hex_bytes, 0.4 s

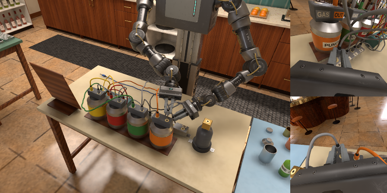R 112 688 735, -17 42 -89, -98 0 19, 15. L 169 832 834, -88 37 -29, -31 0 95, 14. Base. Camera 935, 0 63 77, 100 0 0

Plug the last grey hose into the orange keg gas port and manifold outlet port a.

800800800800800800FEF805801802800800800FF3800800800
